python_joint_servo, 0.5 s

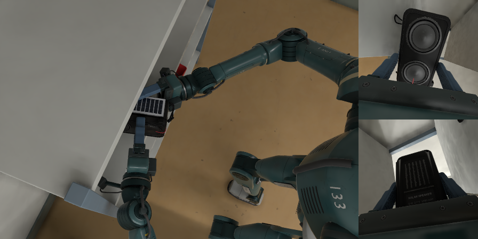R joints 42 36 -61 96 -128 -7 100, 575 -26 1002, 65 75 13, -4 20 -98, 88. L joints 57 44 -66 97 -55 25 -155, 541 34 1012, 35 -92 -19, -1 -21 98, 84. Torso joints 396. Camera 427 239 1805, 4 -33 -94, -93 -37 9
right.servo_j([0.739, 0.637, -1.059, 1.671, -2.228, -0.121, 1.749])
right.gripper.move(0.088)
left.servo_j([0.987, 0.775, -1.151, 1.694, -0.953, 0.442, -2.707])
left.gripper.move(0.084)
torso.move(0.396)

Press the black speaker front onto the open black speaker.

right.servo_j([0.707, 0.605, -1.018, 1.676, -2.230, -0.085, 1.719])
right.gripper.move(0.078)
left.servo_j([0.994, 0.758, -1.159, 1.688, -0.951, 0.437, -2.710])
left.gripper.move(0.074)
